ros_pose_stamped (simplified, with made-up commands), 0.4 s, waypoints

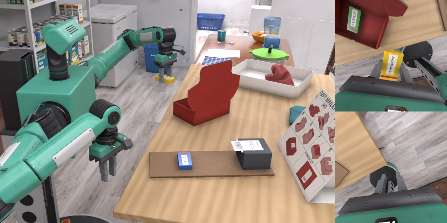R 329 -399 164, 0 0 -100, -44 -90 0, 28. L 439 326 221, 0 -1 -100, -56 -83 1, 47. Base. Camera 585 -1359 838, -7 90 -42, 100 8 1
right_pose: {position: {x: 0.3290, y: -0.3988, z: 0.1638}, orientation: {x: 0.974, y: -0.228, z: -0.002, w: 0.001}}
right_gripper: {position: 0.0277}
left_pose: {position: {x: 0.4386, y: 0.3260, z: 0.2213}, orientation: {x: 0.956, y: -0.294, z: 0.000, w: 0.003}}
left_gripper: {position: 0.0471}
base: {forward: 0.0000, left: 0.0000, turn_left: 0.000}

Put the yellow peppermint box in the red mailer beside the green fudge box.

right_pose: {position: {x: 0.3299, y: -0.3990, z: 0.1633}, orientation: {x: 0.974, y: -0.228, z: -0.002, w: 0.001}}
left_pose: {position: {x: 0.5558, y: 0.3772, z: 0.1415}, orientation: {x: 0.928, y: -0.373, z: 0.001, w: 0.001}}
left_gripper: {position: 0.0371}
base: {forward: 0.0000, left: -0.0002, turn_left: 0.000}
